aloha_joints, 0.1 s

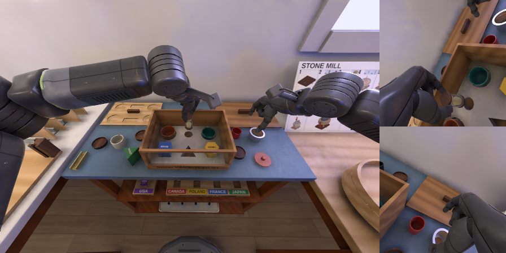R joints 103 65 -76 117 68 -70 60, 548 -246 106, 7 19 -98, 100 -4 6, 48, tips 15 4 124, 15 90 126, 6 43 74, -10 40 66, -21 39 59. L joints 117 24 -86 103 70 -78 49, 547 1 133, 9 14 -99, -86 51 -1, 14, tips 16 -27 124, 15 -67 125, 6 -45 63, -10 -42 56, -22 -42 51. Torso joints 138. Base. Head 0 32. Camera 203 -3 431, 70 0 -72, 0 -100 0
[2.039, 0.411, -1.507, 1.802, 1.214, -1.360, 0.849, 0.14, 0.016, -0.027, 0.124, 0.015, -0.067, 0.125, 0.006, -0.045, 0.063, -0.010, -0.042, 0.056, -0.022, -0.042, 0.051, 1.792, 1.143, -1.323, 2.046, 1.185, -1.228, 1.050, 0.50, 0.015, 0.004, 0.124, 0.015, 0.090, 0.126, 0.006, 0.043, 0.074, -0.010, 0.040, 0.066, -0.021, 0.039, 0.059, 0.138, 0.000, 0.000, 0.000, -0.002, 0.561]

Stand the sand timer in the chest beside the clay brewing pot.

[1.990, 0.417, -1.538, 1.835, 1.144, -1.329, 0.889, 0.00, 0.017, -0.041, 0.121, 0.017, -0.054, 0.121, 0.006, -0.045, 0.063, -0.011, -0.041, 0.057, -0.021, -0.041, 0.052, 1.750, 1.225, -1.342, 2.035, 1.182, -1.162, 1.153, 0.50, 0.015, 0.004, 0.124, 0.015, 0.090, 0.126, 0.006, 0.044, 0.074, -0.010, 0.040, 0.066, -0.021, 0.039, 0.059, 0.138, 0.000, 0.000, 0.000, -0.003, 0.559]
